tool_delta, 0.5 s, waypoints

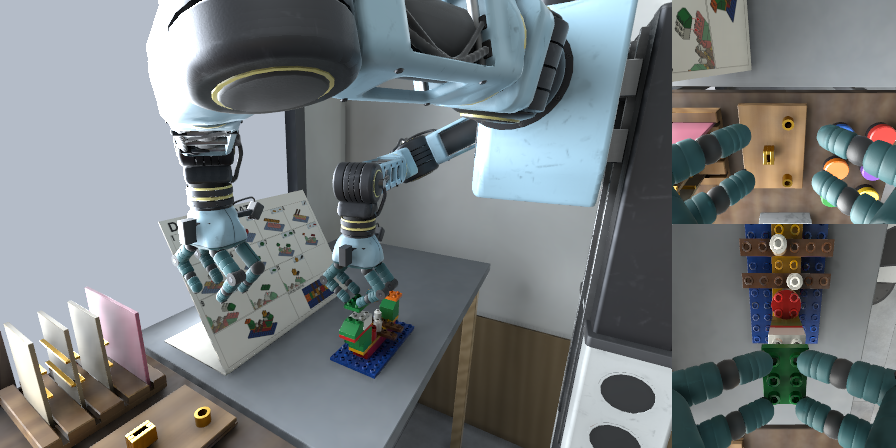R 39 300 560, 1 100 1, 85 0 -53, 14, tips 19 -14 109, 19 16 109, -19 16 109, -19 -15 109. L -170 230 458, 0 100 0, 83 0 -55, 41, tips 19 28 113, 19 -28 113, -19 -28 113, -19 28 113. Base. Camera 421, 0 26 97, 100 0 0

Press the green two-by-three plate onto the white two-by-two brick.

R496502502501499502486t500508495i500487491m500487491r500511493 L501500500500500500501t500500500i500500500m500500500r500500500 B500500500
